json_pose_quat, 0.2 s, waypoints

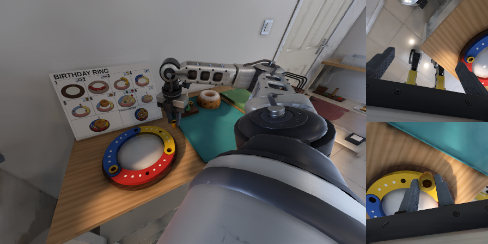R 351 -370 109, 0 -1 -100, -98 -20 0, 28. L 465 91 235, 0 0 -100, 0 -100 0, 110. Base. Head -54 40. Camera 89 -69 438, 45 -62 -64, -81 -58 0
{"right": {"position": [0.351, -0.370, 0.109], "rotation": [0.004, 0.774, -0.633, 0.005], "gripper": 0.028}, "left": {"position": [0.465, 0.091, 0.235], "rotation": [0.000, -1.000, 0.000, 0.000], "gripper": 0.110}, "base": [0.000, 0.000, 0.000], "head": [-0.949, 0.699]}

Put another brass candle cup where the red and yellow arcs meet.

{"right": {"position": [0.331, -0.325, 0.100], "rotation": [0.002, 0.774, -0.633, 0.001], "gripper": 0.020}}
